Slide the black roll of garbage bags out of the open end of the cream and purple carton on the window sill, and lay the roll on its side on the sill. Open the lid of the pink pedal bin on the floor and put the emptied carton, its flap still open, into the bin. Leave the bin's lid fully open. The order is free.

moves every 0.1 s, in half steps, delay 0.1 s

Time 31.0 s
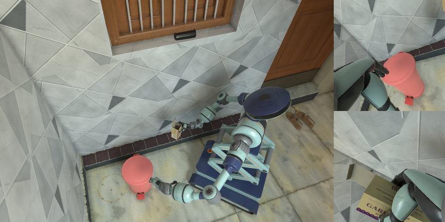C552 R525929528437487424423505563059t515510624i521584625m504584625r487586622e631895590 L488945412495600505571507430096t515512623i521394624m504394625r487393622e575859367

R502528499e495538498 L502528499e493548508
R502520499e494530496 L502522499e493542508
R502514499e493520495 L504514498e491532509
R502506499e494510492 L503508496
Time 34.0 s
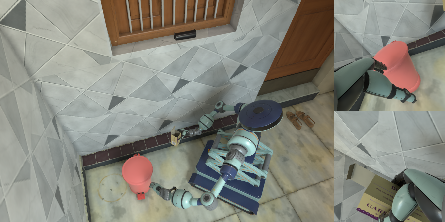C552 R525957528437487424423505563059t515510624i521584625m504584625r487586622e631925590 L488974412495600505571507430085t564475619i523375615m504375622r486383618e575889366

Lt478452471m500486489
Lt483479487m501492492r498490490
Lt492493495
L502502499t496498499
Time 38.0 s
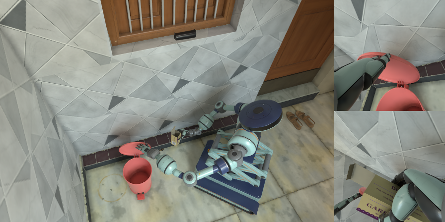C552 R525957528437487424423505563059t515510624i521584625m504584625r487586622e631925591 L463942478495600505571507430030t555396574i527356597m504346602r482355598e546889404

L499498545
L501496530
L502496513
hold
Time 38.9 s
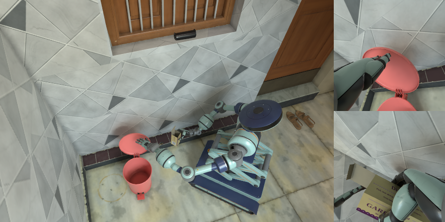C552 R525957528437487424423505563059t515510624i521584625m504584625r487586622e631925591 L463941489495600505571507430030t557397575i527357598m504347602r482355598e543889413

Lt509567540i496525520m500529519r503515513
Lt470586543i496524517m500533516r504528519
Lt441579525m500525510
Lt454544509i498512506m500517505r502515507
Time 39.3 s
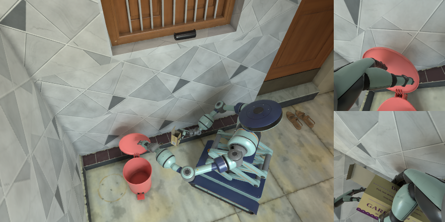C552 R525957528437487424423505563059t515510624i521584625m504584625r487586622e631925591 L463941489495600505571507430079t556477623i522385620m504381623r486378616e543889413

Lt477523497m500509501r501511504
Lt490509497m500505500
Lt493505498
hold
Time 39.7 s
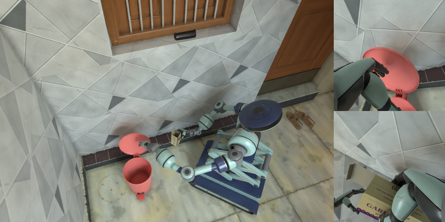C552 R525957528437487424423505563059t515510624i521584625m504584625r487586622e631925591 L463941489495600505571507430096t518511623i521394624m504393625r487392621e543889413

Lt498501500
hold
hold
L512492506t500499500i500505501m500501500r500501500
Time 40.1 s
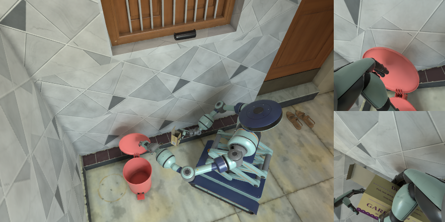C552 R525957528437487424423505563059t515510624i521584625m504584625r487586622e631925591 L463941489495600505571507430096t515513623i521394624m504393625r487393621e543889413

L525486515499498498500t500496501i500508501m500505500r500504500
L543476524499494498500t500493501i500510501m500508500r500508500
L558468532497490499500t500491501i500510500m499510500r500510500
L566464540497490499500t500490500i500510500m499510500r500510500
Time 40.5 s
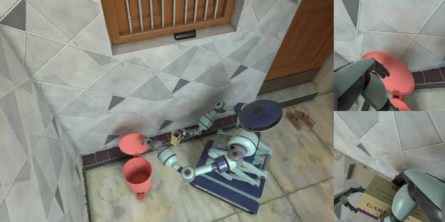C552 R525958528437487424423505563059t515510624i521584625m504584625r487586622e631925591 L469938493495600504573506432089t515507624i521404625m504400625r487400622e543888411

L569462542498490496500t500489500i500510500m500510500r500510500
L569464542498490496500t500489500i500510500m500511500r500510500
L569462542498492496500t500489500i500510500m500511500r500510500e491488527
L570462544498492496500t500489500i500505500m500511500r500511500e490482529
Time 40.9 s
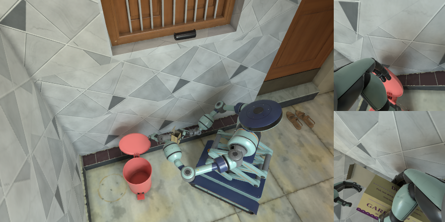C552 R525957528437487424423505563059t515510624i521584625m504584625r487586622e631925591 L484930502497600502578504438062t515493624i521418625m504414625r487413622e543886411

L570462544499490498500t500496500i500504500m500505500r500505500e490488534
L569462542499490498500t500497500m500505500r500505500
L568462540498490496500t500497500
L566464541498492496500i500502500m500501500
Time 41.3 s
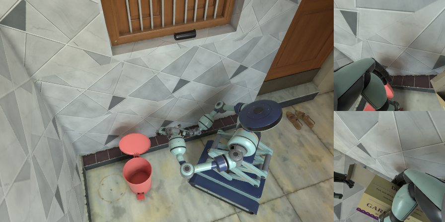C552 R525958528437487424423505563059t515510624i521584625m504584625r487586622e631925591 L499922512498600501583502444048t515486624i520423625m504423625r487422622e541882415

L562468537498492496500t500493500i500505500m500501500
L546474527499494498500t500499500i501500500
L531482518499496498500
L515492508i500498500
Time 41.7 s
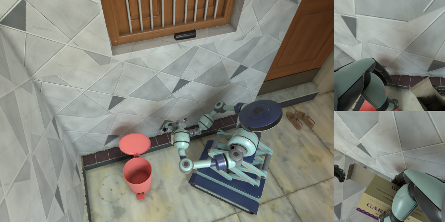C552 R525957528437487424423505563059t515510624i521584625m504584625r487586622e631925591 L510916519500600500586500449042t515481624i521425625m504424625r487423622e540879423

L505496502m500499500
hold
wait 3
L500498500
hold
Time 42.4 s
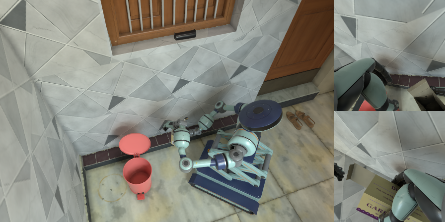C552 R525957528437487424423505563059t515510624i521584625m504584625r487586622e631925591 L511916520501600500586499449044t515483624i521424625m504423625r487423622e540879424

hold
hold
L506504504
L509512509
L515522517
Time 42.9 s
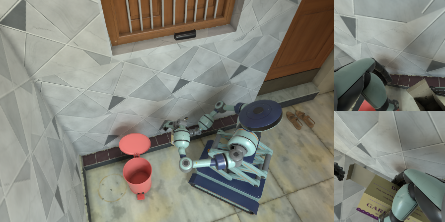C552 R525957528437487424423505563059t515510624i521584625m504584625r487586622e631925591 L512916520501600500586500449044t515483624i521424625m504423625r487423622e540879425

L518530524e499516529
L523536529499500503500e499514534
L524538531e500524538
L520534528e501526535
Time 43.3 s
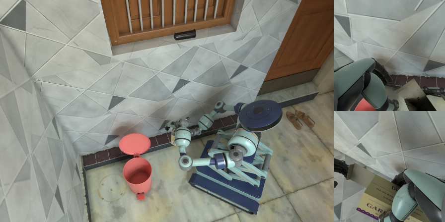C552 R525958528437487424423505563059t515510624i521584625m504584625r487586622e631925591 L516924526499600499586500449044t515483624i521424625m504423625r487423622e539881429

L517528525t500498500i500502500m500501500r500502500
L511518519t500495500i500505500m500505500r500505500
L510510515i500505500r500505500
L505506511t500496500i500505500m500505500r500505500
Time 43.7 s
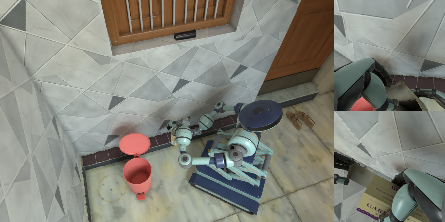C552 R525958528437487424423505563059t515510624i521584625m504584625r487586622e631925591 L518929531499600499586500449038t515480624i521428625m504426625r487426622e539885435

L504504509t500496500i500505500m500505500r500505500
L503502505i500505500m500505500r500505500
L502500504t500496500i500505500m500505500r500505500
Lt500496500i500505500m500505500r500505500
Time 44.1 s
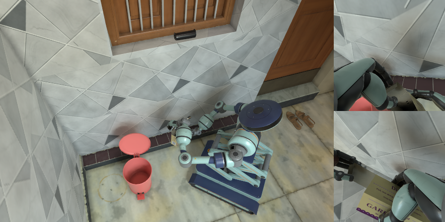C552 R525957528437487424423505563059t515510624i521584625m504584625r487586622e631925591 L519930533499600499586500449027t515475624i521434625m504433625r487433622e540886437

Lt500496500i500505500m500505500r500505500
Lt500496500i500505500m500505500r500505500
L500498500t500496500i500505500m500505500r500505500
Lt500496500i500505500m500505500r500505500
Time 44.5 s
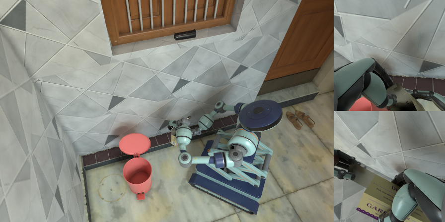C552 R525957528437487424423505563059t515510624i521584625m504584625r487586622e631925591 L519930533499600499586500449016t515471624i521440626m504439625r487439622e540886437

Lt499495500i500506500m500505500r500505500
L502498499t499495500i500506500m500505500r500505500
L500498500t500495500i500506500m500505500r500505500
Lt500495500m500505500r500504500
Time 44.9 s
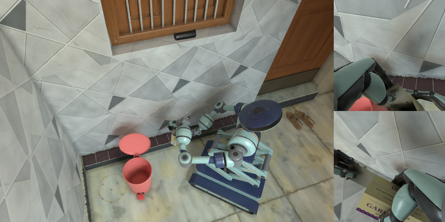C552 R525957528437487424423505563059t515510624i521584625m504584625r487586622e631925591 L518930534499600499586500449004t515465624i521447626m504446625r487446622e540886437

Lt500498500m500501500r500503500
Lt500496498i500504498m500500499r500506500
Lt501491496i500507497m500501498r501502499
Lt501488496i499507497m500502498r501504498
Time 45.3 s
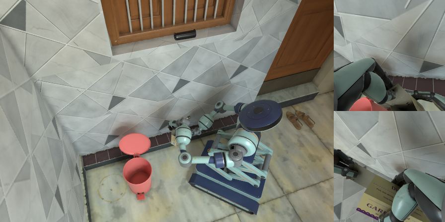C552 R525958528437487424423505563059t515510624i521584625m504584625r487586622e631925591 L518930534499600500586500449000t515463624i521449626m504448625r487449623e540886437

Lt501489497r501504498
Rt500510499i500496500m500496500r501499500 Lt501490497r500503499
R502498499t500503500i500499500m500499500r500499500
Rt500499500i500501500m500501500r500501500 Lr501504498
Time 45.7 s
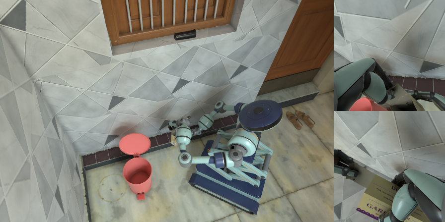C552 R525957528437487424423505563059t515510624i521584625m504584625r488586622e631925591 L518930534499600500586500449000t515462624i520449625m504448624r487449622e540886437

hold
Ri500501500m500501500r500501500
Rt501500500i500501500m500501500r500502500
Rt500498500i500503500m500503500r500503500
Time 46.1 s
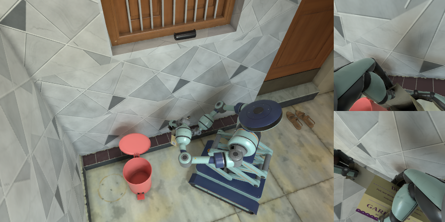C552 R525958528437487424423505563063t515508624i521585625m504586625r487587622e631925591 L518930534499600500586500449000t515462624i520449625m504448624r487449622e540886437

Rt500493500i500506500m500506500r500506500
Rt500490500i500508500m500508500r500507500
Rt500494500m500505500 Lt501491497r500501499
Rt500498500r500501500
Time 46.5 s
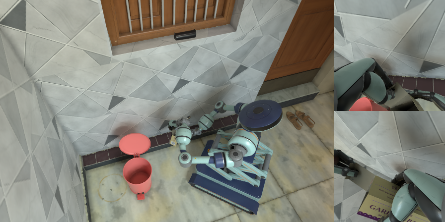C552 R525958528437487424423505563078t515500624i521593625m504593625r487594622e631925591 L518930534499600499586500449000t515462624i520449626m504448624r488451621e540886437

Rt500501500
Rt500499500i500502500m500502500r500501500 L501498497
R506498504t500495500i500505500m500506500r500505500 L497496490
R511500510t500492500i500507500m500509500r500509500 L490494480
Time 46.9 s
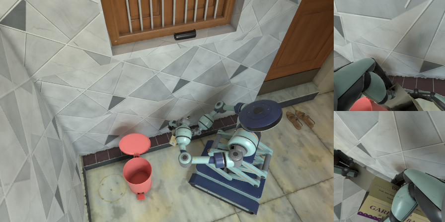C552 R525958528437487424423505563082t515498624i521595625m504595625r487595622e631925591 L518930533499600499586500449000t515461624i520449626m504448624r487450621e540886437

R518502520t500491499i499507500m500510500r500508500 L480492463
R525502528i500506499r500507500 L473490449
R529502533 L463488438500498500500e503494450
R532502534 L458488431501496502500e504490445
